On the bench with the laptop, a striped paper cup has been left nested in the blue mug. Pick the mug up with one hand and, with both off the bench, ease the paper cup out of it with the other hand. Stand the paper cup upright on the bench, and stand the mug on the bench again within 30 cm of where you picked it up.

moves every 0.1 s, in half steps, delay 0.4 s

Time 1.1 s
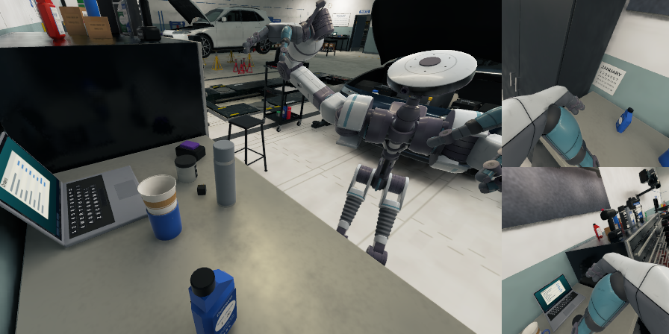C532 R511523476451554431413481546119t521486652i530630654m506630655e554555601 L599556346423564504506501600119t521513652i530370654m506370654e730587332

hold
R495502495t500503501i500497501m500496500 L492502501t500497501i500503501m500504500
R488506490500496500500t500504501i500495501m500495500 L480508500500502500500t500496501i500505501m500505500
R474514477500492498500t500505501m500495500 L456516498500506502500t500496501m500505500
R460522464501490496500t500504501i500495500m500495500 L431526498502508502500t500496501i500505500m500505500
R446528452503486496500t500504501i500498500m500499500 L409532500502510502500t500496501i500501500m500501500
R435534444503484496500t500514502i500492501m500496500 L398536500501510504500t500486503i500508502m500504501e431522490
R431534441501482496500t500501500i500499500m500499500 L394538500501512504500t500498500i500501500m500502500e428522493
R432534439501482496500t500507501i500495501m500496500 L394538500501512504500t500494501i500505501m500504500e426528495
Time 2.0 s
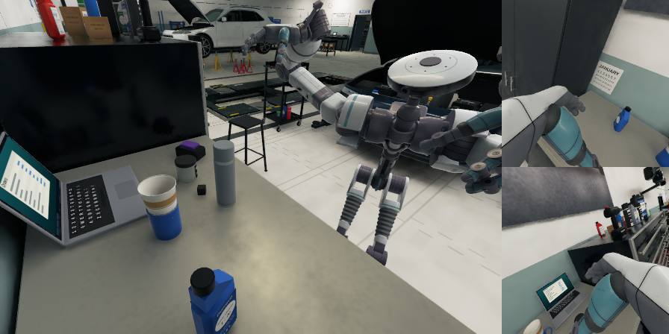C532 R507526472455555429411482542112t521492653i530623655m506624654e550556599 L591559347423564507510501600112t522509653i530377655m506376654e723589331

R432534437501482496500t500494498i500503499m500499500 L394536502501512506500t500488502i500509501m500505500e421532498
R430536437501482496500 L394538502503512507500t500504499i500497499m500499500e425532501
R430536437499480496500t500495499m500501500 L392538499503512507500t500499500i500500499m500501500e426530503
R432536437500480498500 L392538499501510506500t500512497i500493498m500497499e428526506
R432534439500482498500 L394540500501510504500t500505499i500499500m500499500
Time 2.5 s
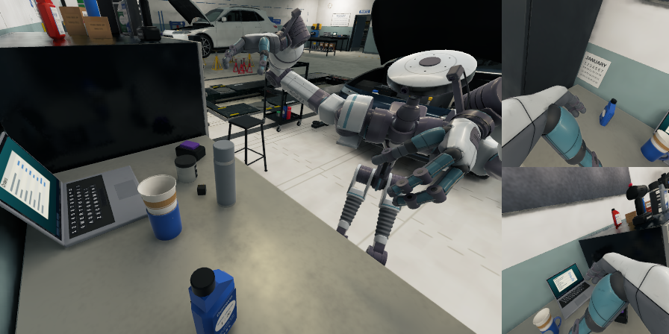C532 R490535456469558425405485527099t522499654i530618655m506621654e535563590 L564568347423561516520500598096t522499655i530384656m506381655e704596329

R430534439501482496500 L394536500501512506500t500505499i500496500m500498500
R435532442499484496500 L403536499501510506500i500498500
R442528447498486498500e449552446 L413532499501508504500
R451524453500486498500e449562444 L423526501501508504500
R458518462500488498500e468534462 L435522501501506504500
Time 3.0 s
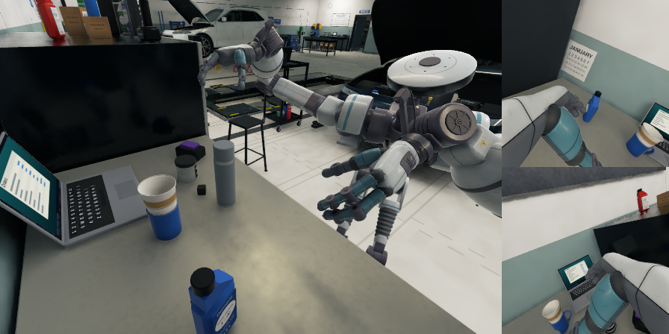C532 R473545439485561422401488510106t521494653i530621654m506621654e521573578 L536578347423558526531499595105t521505654i530380655m506379655e684603330

R465518469500492498500 L449520499501504504500
R474510473498494500500 L458512499499504504500e472506509
R478508474498492500500 L462512499499504504500e472502509
R471512470500492500500 L453514500500506502500
R457526458500488498500e516420493 L431526500502508502500
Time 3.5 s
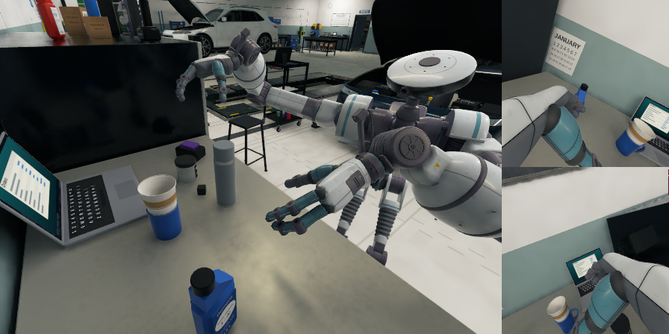C532 R460552428496562422400491499106t521494653i530621654m506621654e512580568 L517585348424556532538498593106t521505654i530378655m506379655e670608334

R445532444501484496500e520390479 L408532502501510504500
R438536436501484494500e518382458 L400540503501510504500
R441536433501484496500e507396438 L400538503503510505500
R443536431499484496500e497420426 L400540505503510505500
R445536431499482496500e486442418 L399540509501510504500
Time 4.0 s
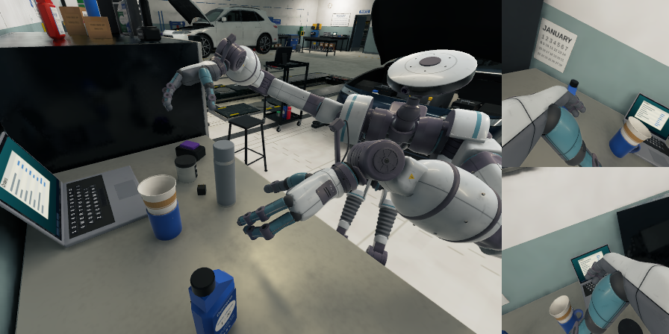C532 R451557418505563422401493489106t521494653i530621654m506621654e515563566 L501590348425554538544499590106t521505654i530378655m506379655e659609338

R447540430499484496500e479464413 L398542512501510504500
R454540427499484496500e473480410 L400540515501508506500
R466540427500484498500e470498416 L407544518501508504500e426494552
R479534433500486498500 L417542524501508504500e435474547
R493528448498490498500 L435532523501506504500e451466536
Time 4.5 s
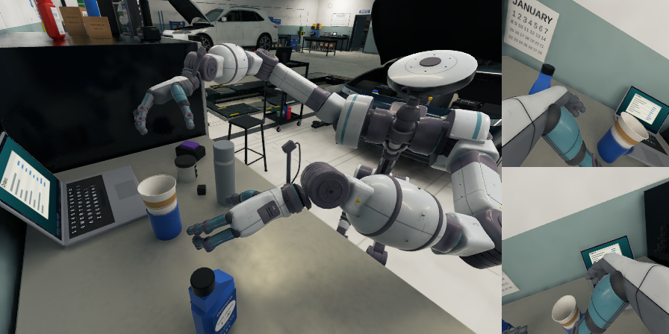C532 R438566400519563425404497473106t522494653i530621654m506621654e513544546 L475600350428551547554499584106t521505654i530378655m506379655e638611349

R502518464498494498500 L456520519499504504500e467468525
R505508481498496500500 L478510510500502502500e483480513
R506498491 Le493490505
hold
hold
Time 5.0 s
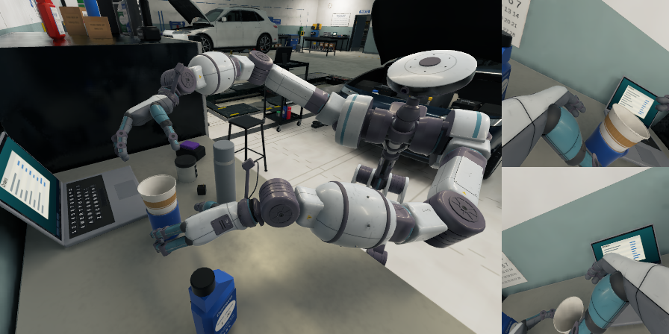C532 R433576385530563428407500462106t521494653i530621654m506621654e507546529 L456610355430549552560500580106t521505654i530378655m506379655e623606359

L500502502t500502500
L492506509t500498500i500503500m500504500e493494505
L483512515i500504500m500505500e488488512
L471518527t500498499i500504500e478476520
L461526536t500498499e466474531
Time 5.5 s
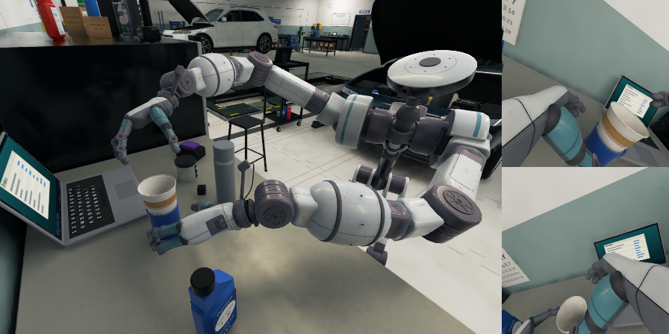C532 R434575384530563428408500462106t521494653i530621654m506621654e506547529 L455610356430548553560500580107t521506654i530378655m506379655e622605360

L454528541t500497500i500501500e460486542
L455530537i500502500m500501500e457500547
L463526528t500492501i500506500m500503500
L475516518t500499500i500499500m500501500
L488508508t500495500i500502500m500502500
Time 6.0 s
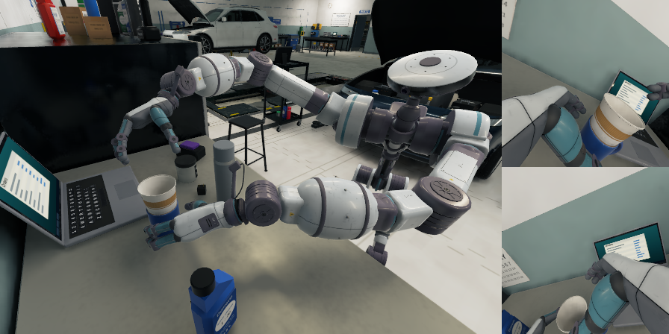C532 R434575384530563428408500462106t521494653i530621654m506621654e506547529 L447615363430548553560500580098t522502653i530383655m506383655e615601366

Lt500503499i500497500m500498500
hold
hold
L500502500t500499500i500501500m500502500
Lt500494500i500504500m500505500
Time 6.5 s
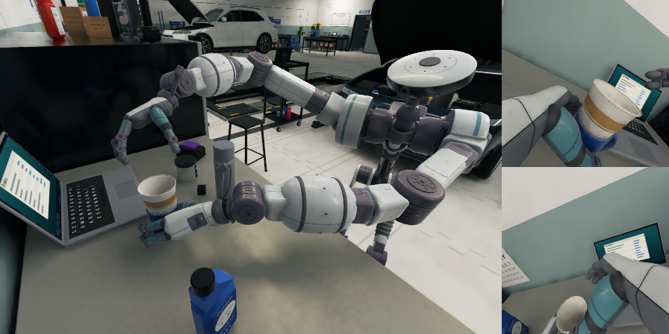C532 R434575384530563428408500462106t521494653i530621654m506621654e506547529 L441619367430548553560500580091t522497654i530386655m506385655e610602373

hold
Lt500495500i500504500m500505500
Lt500495500i500504500m500505500
Lt500495500m500505500
Lt500495500i500504500m500505500
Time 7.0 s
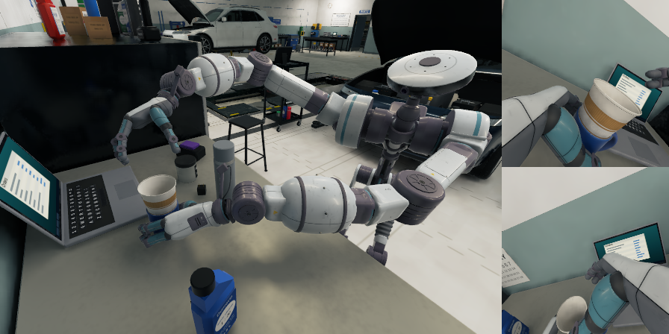C532 R434575384530563428408500462106t521494653i530621654m506621654e506547529 L441619367430548552560500580087t522495653i530387655m506388655e610602373

Lt500496500i500504500m500505500
Lt500501500i500504500m500505500
Lt500501500i500504500m500499500
Li500504500m500499500
Li500504500
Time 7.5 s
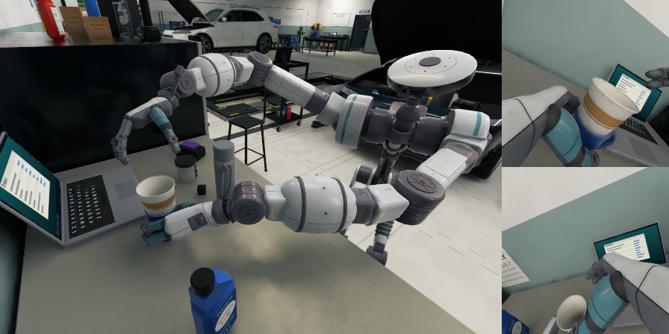C532 R434575384530563428408500462106t521494653i530621654m506621654e506547529 L441619367430548552560500580076t522490653i530393655m506394655e610602373

Li500504500
Lt500495500i500502500m500502500
Lt500486499i500507499m500505499
Lt501477499i500512499m500507499
L500498500t501475498i500515499m500508499
L500494500t502474498i500517498m500510499
L500486500
L500472500e502474498
L500458500e500462500
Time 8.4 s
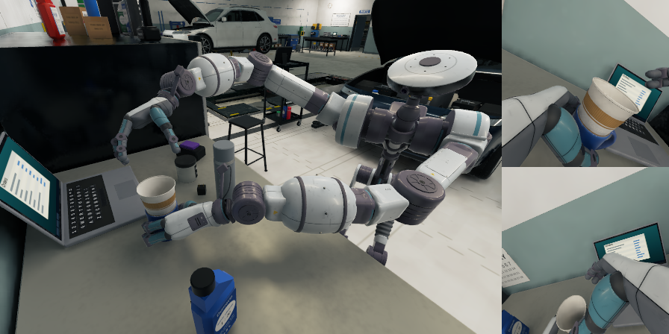C532 R434575384530563428408500462106t521494653i530621654m506621654e506547529 L441619367430548552560500580071t521488653i530398655m506395654e610602373

L502444500e500458500
L502440500e500464502
L502450500
L500468500
L500482500
